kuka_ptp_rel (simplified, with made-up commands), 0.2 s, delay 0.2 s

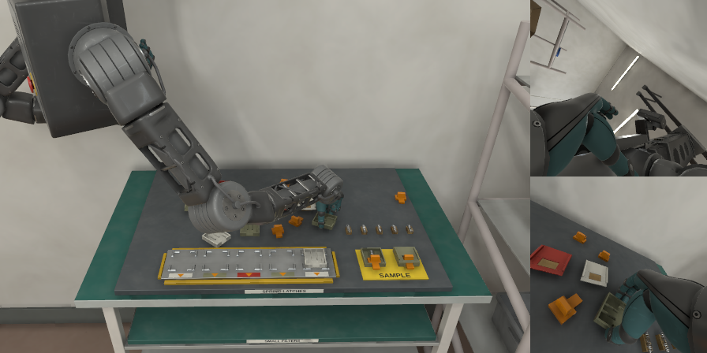R joints 20 25 -30 70 49 -45 -28, 573 -216 38, 0 0 -100, 80 60 0, 51, tips 15 14 124, 24 79 125, 6 79 125, -10 40 61. L joints -54 13 -7 138 155 -81 13, 146 147 518, -40 -20 90, -79 57 -22, 96, tips 15 12 123, 21 -106 124, 4 -106 125, -13 -107 122. Torso joints 567. Base. Camera -119 -1053 873, 42 73 -54, 87 -50 0

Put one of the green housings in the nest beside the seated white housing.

R: PTP_REL {A1 -9.86, A2 2.59, A3 5.16, A4 14.39, A5 -12.80, A6 -3.49, A7 19.30}
R: GRIP(36.1)
R: SET_thumb({thumb_x 0.4, thumb_y 0.9, thumb_z -1.0})
R: SET_ring({ring_x 0.0, ring_y 1.0, ring_z -1.4})
L: PTP_REL {A1 -0.11, A2 0.04, A3 0.10, A4 0.05, A5 0.05, A6 -0.04, A7 0.01}
